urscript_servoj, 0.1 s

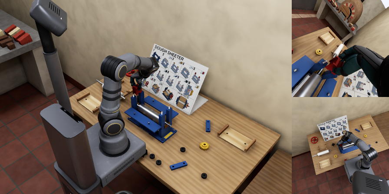R joints 26 4 37 120 42 57 -103, 370 163 1023, 0 0 -100, 1 100 0, 24, tips 12 20 104, 18 56 105, 3 57 105. Torso joints 573. Base. Camera -493 -798 2015, 54 55 -64, 70 -71 -3
servoj([0.4563, 0.0723, 0.6427, 2.0950, 0.7315, 0.9925, -1.7962])
rq_move(179)
set_thumb([0.012, 0.020, 0.104])
set_index([0.018, 0.056, 0.105])
set_middle([0.003, 0.057, 0.105])
set_torso([0.573])
set_base([0.000, 0.000, 0.0000])

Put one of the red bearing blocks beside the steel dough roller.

servoj([0.4538, 0.0805, 0.6417, 2.1109, 0.7291, 0.9668, -1.7993])
rq_move(226)
set_thumb([0.014, 0.037, 0.100])
set_index([0.017, 0.044, 0.102])
set_middle([0.004, 0.052, 0.103])
